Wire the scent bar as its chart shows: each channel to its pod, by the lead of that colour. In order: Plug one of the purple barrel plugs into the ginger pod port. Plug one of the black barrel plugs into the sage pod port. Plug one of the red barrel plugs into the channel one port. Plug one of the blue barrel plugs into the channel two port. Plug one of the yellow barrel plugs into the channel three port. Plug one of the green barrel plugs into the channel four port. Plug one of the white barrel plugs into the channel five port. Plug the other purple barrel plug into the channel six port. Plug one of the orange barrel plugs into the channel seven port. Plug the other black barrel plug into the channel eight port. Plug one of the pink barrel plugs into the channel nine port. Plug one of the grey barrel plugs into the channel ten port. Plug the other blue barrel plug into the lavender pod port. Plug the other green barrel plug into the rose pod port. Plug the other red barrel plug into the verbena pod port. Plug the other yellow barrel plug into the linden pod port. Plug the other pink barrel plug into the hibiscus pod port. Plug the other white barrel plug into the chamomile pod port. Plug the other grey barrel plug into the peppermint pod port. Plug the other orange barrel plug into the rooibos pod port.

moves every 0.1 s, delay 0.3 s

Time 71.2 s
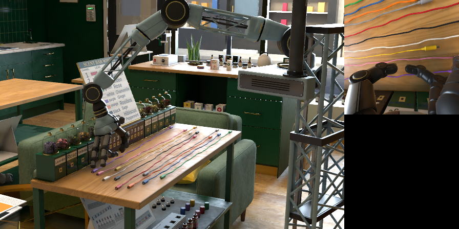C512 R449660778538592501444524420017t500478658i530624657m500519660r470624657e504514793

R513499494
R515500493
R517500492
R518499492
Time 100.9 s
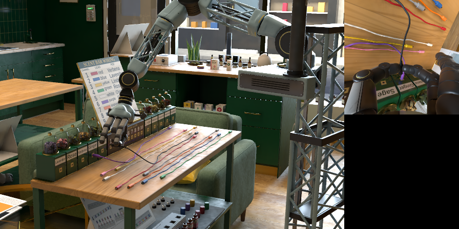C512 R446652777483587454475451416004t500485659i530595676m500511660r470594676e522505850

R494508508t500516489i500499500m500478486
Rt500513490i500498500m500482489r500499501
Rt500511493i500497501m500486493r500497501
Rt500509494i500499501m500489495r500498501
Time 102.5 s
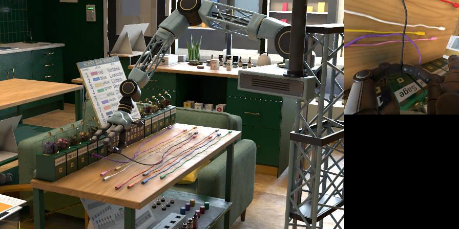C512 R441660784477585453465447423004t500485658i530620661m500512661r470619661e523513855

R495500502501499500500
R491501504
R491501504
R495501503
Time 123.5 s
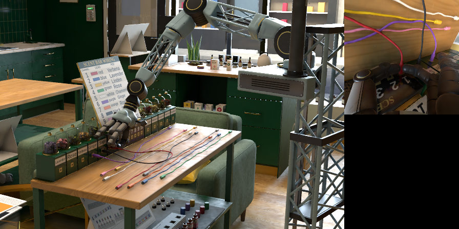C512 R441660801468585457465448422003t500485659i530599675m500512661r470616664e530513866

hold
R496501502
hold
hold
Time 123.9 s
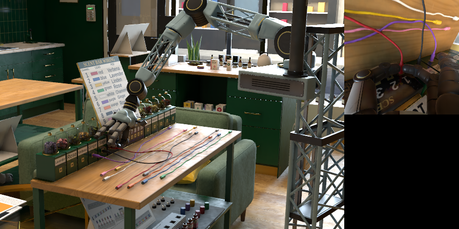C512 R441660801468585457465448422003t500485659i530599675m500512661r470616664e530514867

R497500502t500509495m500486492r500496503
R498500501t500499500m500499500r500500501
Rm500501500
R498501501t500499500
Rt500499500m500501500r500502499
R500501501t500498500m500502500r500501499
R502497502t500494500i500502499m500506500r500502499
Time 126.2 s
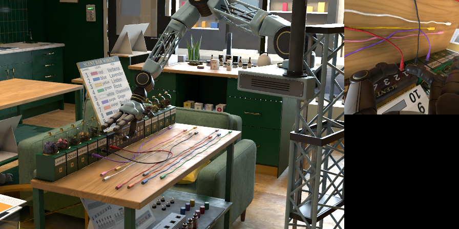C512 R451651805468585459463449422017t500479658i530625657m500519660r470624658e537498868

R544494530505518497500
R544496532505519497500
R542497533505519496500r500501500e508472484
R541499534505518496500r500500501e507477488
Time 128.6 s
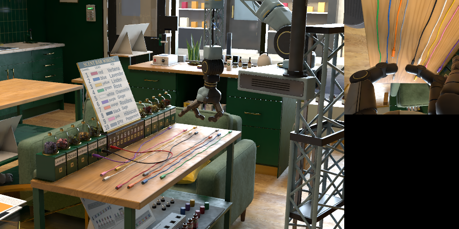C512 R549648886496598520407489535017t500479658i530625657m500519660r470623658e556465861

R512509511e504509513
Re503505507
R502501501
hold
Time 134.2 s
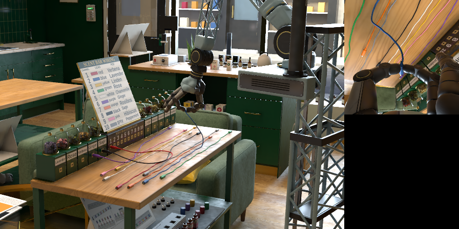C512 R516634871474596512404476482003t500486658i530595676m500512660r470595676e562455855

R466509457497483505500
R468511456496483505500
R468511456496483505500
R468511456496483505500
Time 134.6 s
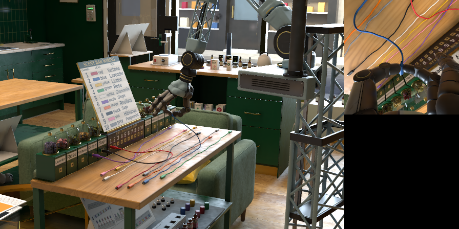C512 R500636855466594502413469462003t500486658i530594676m500512660r470595676e558460857

R468511456496483504500
R468511456496483504500
R467511456495483504500
R467513458495483503500
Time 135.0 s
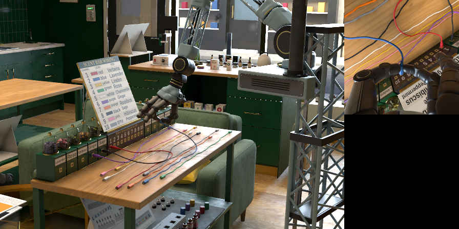C512 R486641835461591487428462442003t500486658i530594676m500512660r470595676e550471861

R465515462495483503500
R462520467495484503500
R461524473495485503500
R464525481496488502500
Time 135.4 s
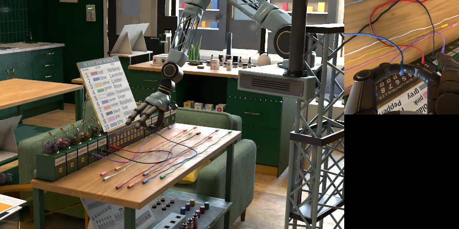C512 R472646817463589473445455429003t500486658i530594676m500512660r470595676e543483864

R469524488497492501500
R476520494498495501500
R482516497
R490509500499499501500t500514492i500499501m500476484r500499501
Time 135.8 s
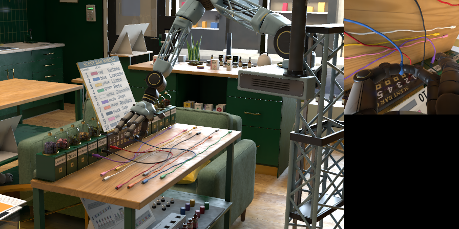C512 R457655807467586461461450423003t500486658i530594676m500512660r470595676e536502869

Rt500512493m500478486
Rt500509494i500497501m500483489r500497501
Rt500507496i500498501m500487492
Rr500499500
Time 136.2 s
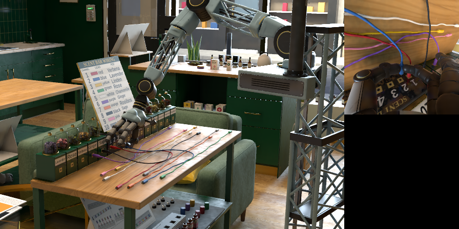C512 R451660805468585459464449422003t500486658i530594676m500512661r470595676e534510870

Ri500513494r500514493
Ri500515492r500516492
Ri500515492r500515492
Ri500515491r500515490
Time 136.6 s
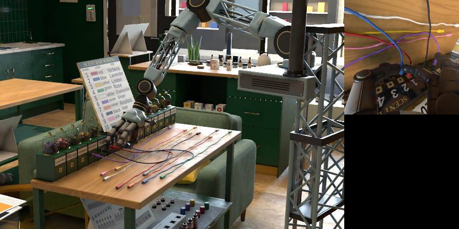C512 R451660805467585459464448422003t500486658i530593677m500512661r470593677e535510870

Ri500514490r500514490
Ri500514489r500513490
Ri500511491r500509493
Rr500506495
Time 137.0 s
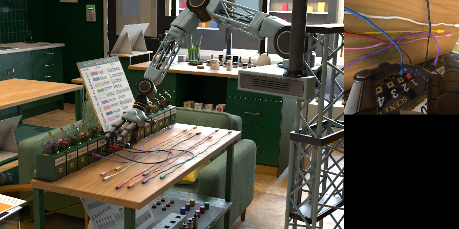C512 R451660805467585459464448422003t500486658i530613666m500512661r470613666e535509870

hold
hold
R497499502500499499500
R494499504499498498500
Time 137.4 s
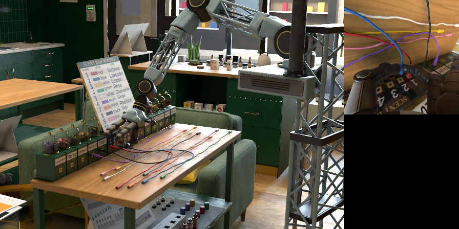C512 R451660805467585459464448422003t500486658i530626655m500512661r470625656e535509870

R493499505499498498500
R494500504e498503499
R495499503
R496499501
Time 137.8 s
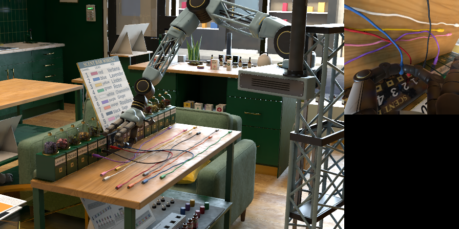C512 R449660806470585457465448422003t500486658i530626655m500512661r470626656e535511871

R497500502
R497500502
R497500502
R496499501
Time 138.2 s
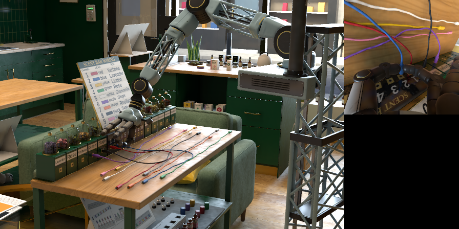C512 R448660807470585457465448422003t500486658i530626655m500512661r470626656e534511870

hold
hold
hold
Rt500503498i500497502m500494497r500497502
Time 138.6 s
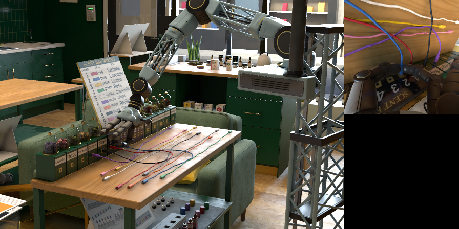C512 R447660808470585457465449422003t500486658i530626655m500512661r470626656e534512870

R499499501500499500500t500507496i500494505m500489493r500493506
Rt500511494i500493506m500482489r500493506
Rt500514491i500492506m500477485r500492506
Rt500516490i500492506m500475483r500492506
Ri500492506m500474482r500492506
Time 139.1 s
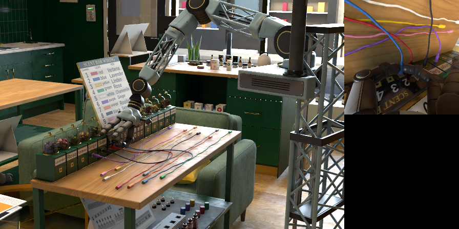C512 R447660808471585457465449422004t500485658i530622659m500512660r470621660e534512870

R499500501t500517489i500492505r500492506
R498500501i500492505
R497500502i500492505
R496500502i500492505r500492505
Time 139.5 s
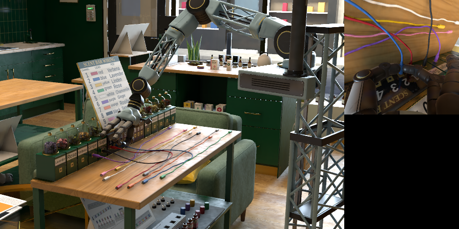C512 R447660808471585457466448422003t500485658i530614665m500512661r470617663e534512871

R494501503i500492505
R493501504i500492504
R491500504
R490500505
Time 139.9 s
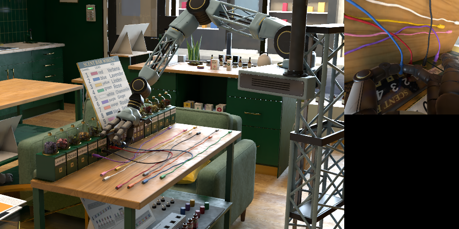C512 R446660808471585456466448422003t500485658i530604672m500512661r470616664e534513871

R489500505i500498501r500492505
R490500505
hold
hold
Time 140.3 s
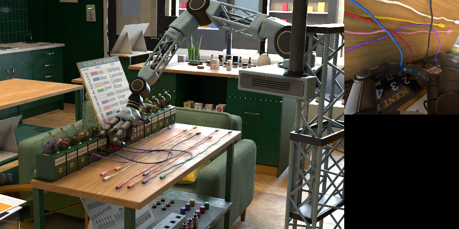C512 R445660808470585456466448422003t500485658i530596676m500512661r470616664e534514871

R494500503
R497500502
R499500501
R500500500
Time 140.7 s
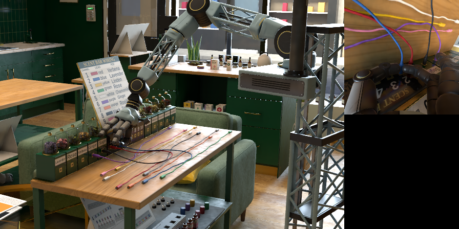C512 R445660809470585456467447422003t500485658i530595676m500511661r470616663e534515872

R499500501
R497500502
R495500503
R494500503
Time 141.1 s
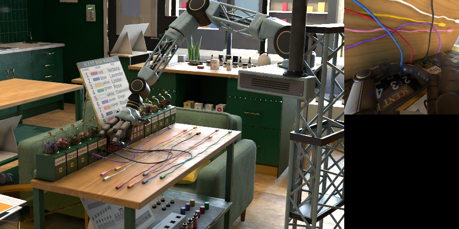C512 R445660809470585456467447422003t500485658i530595676m500511661r470616663e534514872

R495500503
hold
hold
R497500502t500509495m500486492r500496503
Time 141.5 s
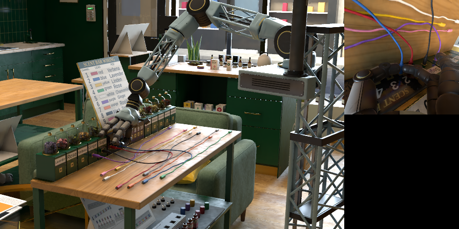C512 R445660809470585456467447422003t500485658i530595676m500511661r470616663e534514872

R498500501t500500501m500499500r500500501
R499500501t500499500m500501500r500499500
Rr500499500
Rt500499500m500501500r500500499
R499500501t500498500m500501500r500499501
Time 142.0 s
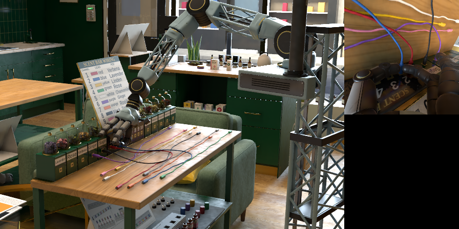C512 R445660809470585456467448422005t500485659i530595676m500512661r470617663e534514871

R501496502t500494500i500502499m500505500
R504492504t500493499i500515492m500508499r500502499
R509488505500501499500t500496499i500519489m500505499r500504497
R513485505i500519488r500506496
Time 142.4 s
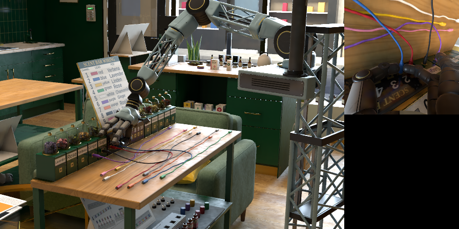C512 R444660809470585457466448421007t500483659i530595676m500514661r470618662e534513871

R515484504i500515489r500505497
R514486503i500511491r500503498
R509492501i500507494
hold
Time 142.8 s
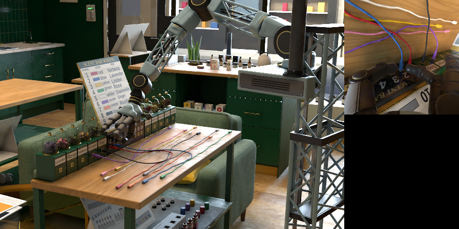C512 R449654811471585457465449422018t500478658i530617663m500519660r470624658e538507872

R500500500t500501500
Ri500501499
hold
hold
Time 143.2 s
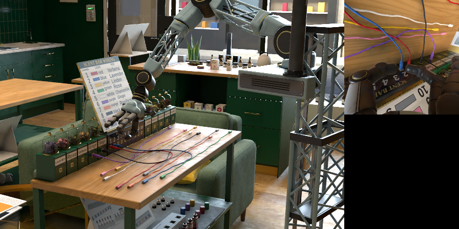C512 R451652811471585457465449422018t500478658i530624658m500519660r470624657e539504873

R504495491501496500500
R507491483503492499500
R508489476505487499500
R506490474507484499500
R504493475507482499500
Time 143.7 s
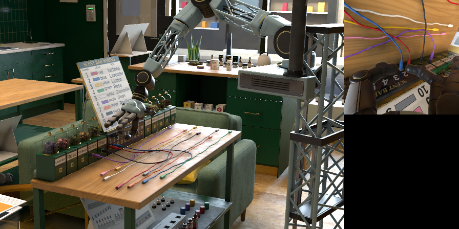C512 R452651809472586457468449420017t500479658i530624657m500519660r470624657e538502871

R502493474507482500500
R501495474507482500500
R499495473508482501500
R498497473508482501500
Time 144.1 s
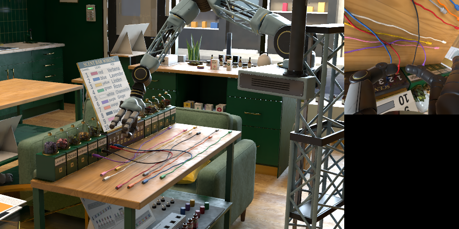C512 R455647800482590459486457411017t500479658i530624657m500519660r470624657e533496861

R497498473507482502500
R496499474507482502500
R495499474507482503500
R495500473507482503500
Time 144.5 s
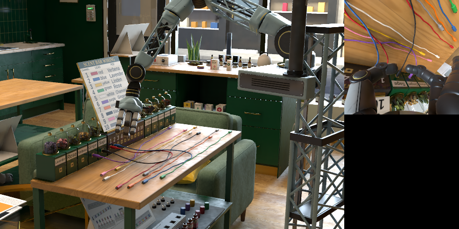C512 R454646789490593465510466406017t500479658i530624657m500519660r470624657e526493849

R496500473506482504500
R496501474506483504500
R497503475506483504500
R497505474505482505500
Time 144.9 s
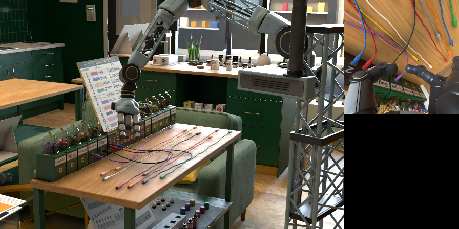C512 R453646778494596472535476410017t500479658i530624657m500519660r470624657e521492837

R498506474505482505500
R498508474505483506500
R498510473504485505500
R499511475502490504500
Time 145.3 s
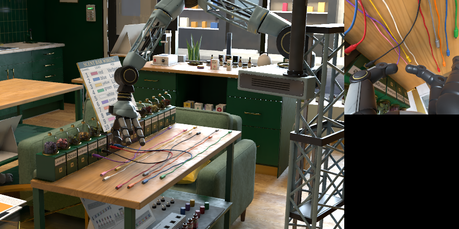C512 R452647769495597477555484418017t500479658i530624657m500519660r470624657e518492829

R499510482501495502500
R500507490
hold
R501500500500500500500
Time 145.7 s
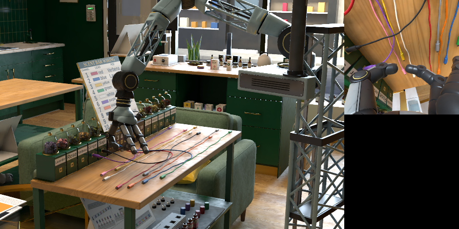C512 R451652758492598481572492431017t500479658i530624657m500519660r470624657e513495818

hold
hold
hold
R500511500500499500500t500501500m500498500
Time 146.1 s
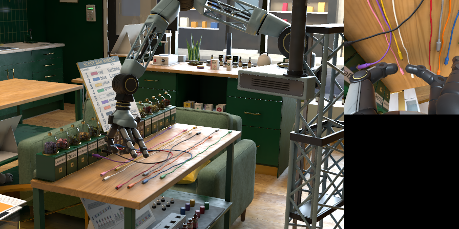C512 R451653757492598481573493432017t500479658i530624657m500519660r470624657e513495817

R500523500500497500500t500502499i500499501m500496498
R501531500500497500500t500501500i500501500m500499500
R499529500500498501500
R501523500500499501500
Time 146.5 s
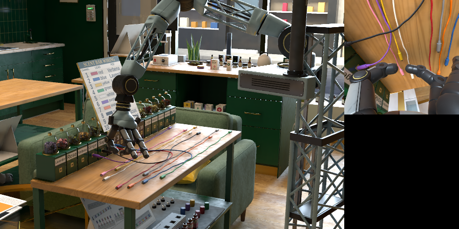C512 R451657756493598481574493433015t500480657i530624657m500518660r470624657e511499817

R501517500
R502509497
R506503493
R509500492
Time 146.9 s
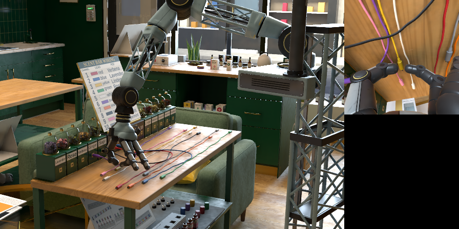C512 R451666756493598481576493435015t500480657i530625656m500518660r470624657e509505816

R510499494
R510500496
R509500496
R506499497
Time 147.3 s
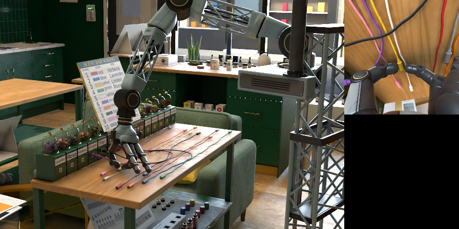C512 R453668754492598481576493435015t500480657i530625656m500518660r470624657e508506813

R503499500
R499500506
R496500511
R494500511
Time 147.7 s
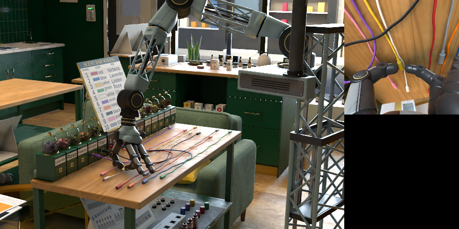C512 R456668753492598481576493435015t500480657i530625656m500518660r470624657e509504810

R492499508
R491500505
R490500504
R494500503
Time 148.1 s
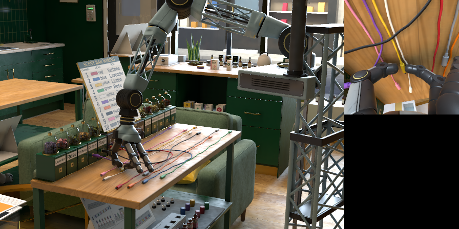C512 R454668756492598481576493435015t500480657i530625656m500518660r470624657e509505814

hold
R501499497t500500501
R503500494
R502502495
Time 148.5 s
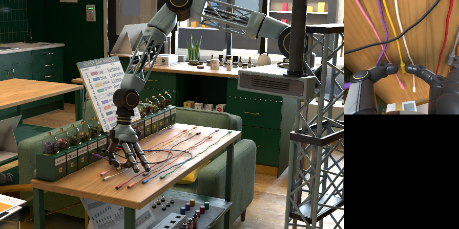C512 R451668757493598481576493435014t500480657i530625656m500518660r470624657e509507816

R501504498
R500505500
R501506500
Ri500499501
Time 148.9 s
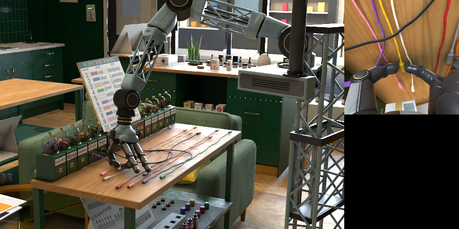C512 R452669756492598481576493435015t500480658i530625656m500518660r470624657e508507814

R501504500
hold
hold
Rt500499501
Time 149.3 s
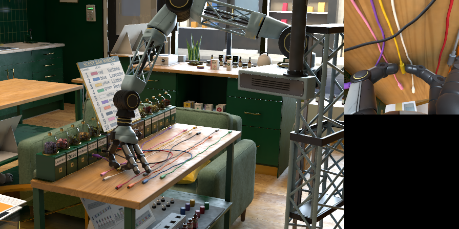C512 R452669756492598481576493435014t500481657i530627655m500518660r470624657e508507814

hold
Rt500503501i500497502m500497500
R501504499t500504501i500498502m500495500
Rm500495500
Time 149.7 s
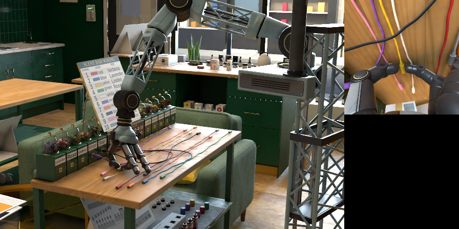C512 R452669756492598481576493435014t500480657i530627655m500518660r470624657e508507814

R501504498t500504500m500495500
Rt500499500m500499499
Rt500505497i500495504m500490494r500498501
Rt500511494i500492507m500481488r500495504
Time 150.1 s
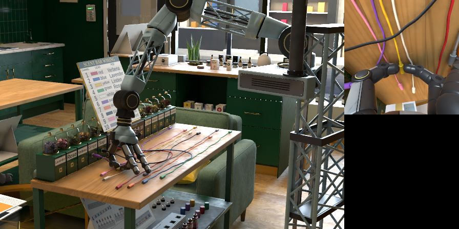C512 R452669756492598481576494435008t500483657i530627655m500514660r470624657e508507814

Rt500515492m500476484r500493506
R501501500t500515492r500492506
R500498500t500515492i500493506m500477485r500492506
R500494500i500493506m500476484r500492506
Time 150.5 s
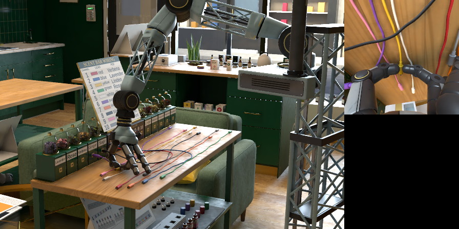C512 R452669756493598481576493435004t500484656i530626656m500511659r470620661e508508814

R500490500t500515491i500493506r500492505
R500486500t500514492i500492506m500477485r500492505e504486496
R500484500t500513493i500492506m500479487r500492505
R500482499t500510495i500492506m500484491r500492505
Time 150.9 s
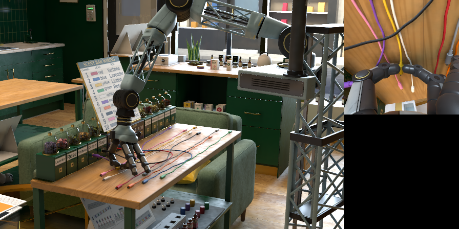C512 R452667756493598481576493435004t500485657i530620661m500511660r470610669e509506815

R501483500t500507496i500492505m500488493r500492504
R501487500i500492505r500496502
Rt500507496i500492505r500498501
Ri500492505r500498501
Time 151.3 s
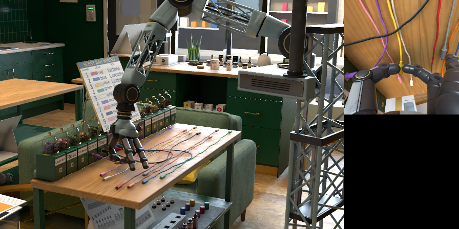C512 R452661755492598481576493435004t500485657i530610668m500511660r470600675e510500814

Ri500492504
R500500501
hold
Ri500496501
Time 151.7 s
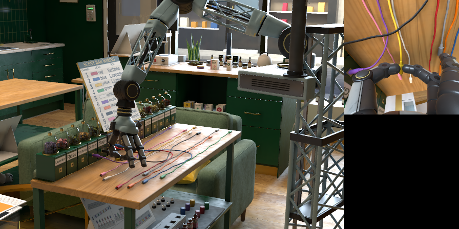C512 R452659755492598481576493435004t500485657i530602673m500511660r470597676e511499815

hold
R500494500500501500500
R501484501499504499500
R501473503498508497500
R502465506497513495500
